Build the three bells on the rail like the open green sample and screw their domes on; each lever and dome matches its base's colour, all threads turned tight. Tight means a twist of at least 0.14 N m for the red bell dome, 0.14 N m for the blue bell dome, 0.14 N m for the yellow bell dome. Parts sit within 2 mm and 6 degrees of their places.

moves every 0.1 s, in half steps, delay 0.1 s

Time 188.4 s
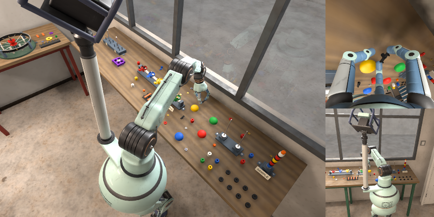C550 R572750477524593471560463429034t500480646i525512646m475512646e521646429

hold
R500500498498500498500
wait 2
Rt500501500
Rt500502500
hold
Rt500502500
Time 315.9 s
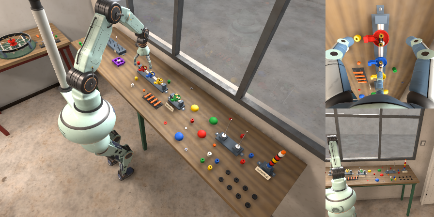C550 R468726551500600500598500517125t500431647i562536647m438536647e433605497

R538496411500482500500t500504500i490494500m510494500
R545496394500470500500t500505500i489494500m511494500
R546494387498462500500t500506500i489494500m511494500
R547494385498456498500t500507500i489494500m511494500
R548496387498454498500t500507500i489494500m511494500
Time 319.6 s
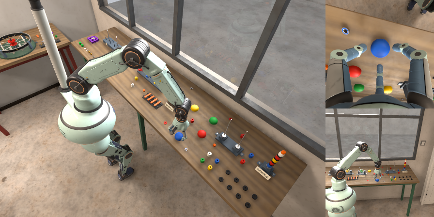C550 R526750406500600500462500592068t500458647i536521647m464521647e474620426

R498528500
R500512500500500500500
hold
hold
R500502500t500505500i496498500m505497500
hold
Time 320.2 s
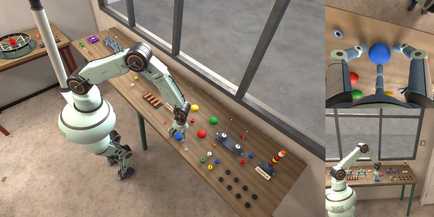C550 R526754406500600500461500592068t500458647i536521647m464521647e475623426

Rt500505500
Rt500505500i496497500m505497500
Rt500505500i496497500m505497500
Rt500505500i496497500m505497500
Rt500505500i495498500m505497500
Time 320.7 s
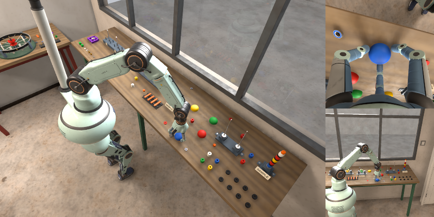C550 R526754406500600500461500592054t500466647i532518647m470518647e475623426

Rt500501500i495498500m502499500
Rt500504499i495498499m505497498
Rt500507497i491495497m510494496
Rt500511496i487492495m514491494
hold
R502498500m513493496
R502492500
R500482500
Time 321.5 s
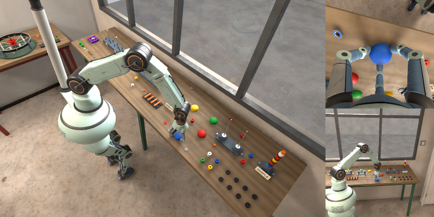C550 R526754406499600500461500592050t500469646i530517646m472516646e475623426

R500472500
R500468500
R498470500
R500480500
R500492500
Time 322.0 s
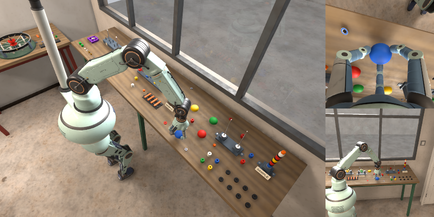C550 R526747406500600500461500592050t500469646i530517646m472517646e473618426

hold
hold
R495494515
R488486533500498500500
R481474559500490500500
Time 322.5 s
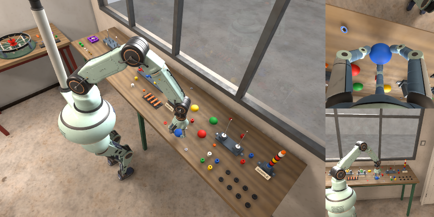C550 R525745408500600500461500592050t500469646i530517646m472517646e472617427

R471466583500480500500
R465460603500466500500
R460456611500456500500
R459454616500448502500
R461454615500446502500
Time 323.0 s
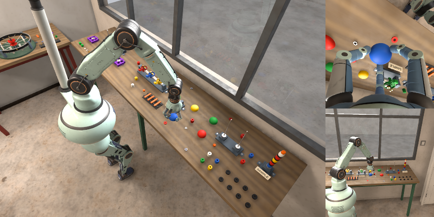C550 R517735433500600499436501577050t500469646i530517646m472517646e464605441

R459460616500446502500
R459468618502446502500
R460478620502446502500
R458486622502448500500
R457492624502446500500
